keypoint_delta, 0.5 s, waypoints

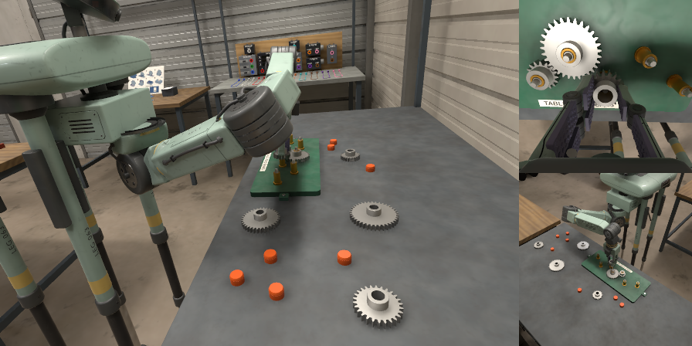R 32 311 866, -10 99 -1, -12 -2 -99, 28. Base. Camera 387, -5 41 91, 99 11 0

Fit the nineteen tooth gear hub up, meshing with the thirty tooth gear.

R491511499504501492521503511 B500500500
